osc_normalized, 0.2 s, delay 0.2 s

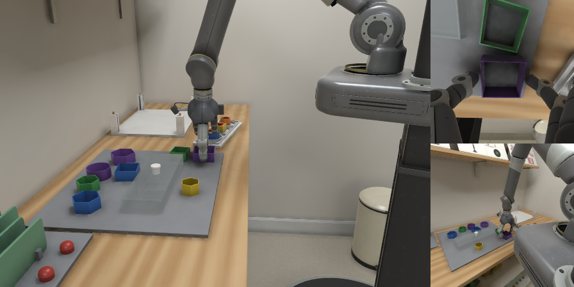R 530 38 44, 2 -5 -100, 42 -90 6, 79, tips 0 -52 176, 30 122 159, 0 50 178, -30 125 157. Camera -11 1010 472, 43 -83 -35, -89 -46 -1

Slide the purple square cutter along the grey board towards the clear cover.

[0.000, 0.000, 0.000, 0.000, 0.000, 0.000, 0.32, 0.000, 0.023, 0.001, 0.000, 0.000, 0.000, 0.000, -0.028, 0.001, 0.000, 0.000, 0.000]
